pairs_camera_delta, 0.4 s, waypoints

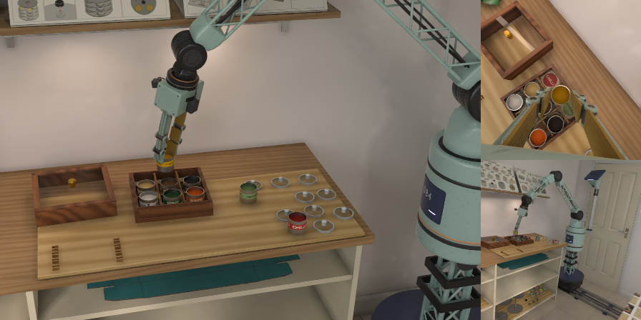R -220 -29 1997, -24 79 57, 51 -39 76, 51. Camera 1066, 2 -88 -47

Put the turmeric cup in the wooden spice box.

position x=+0 y=+29 z=+15 rotation rx=-0.1 ry=+1.2 rz=+0.5 grip=-11
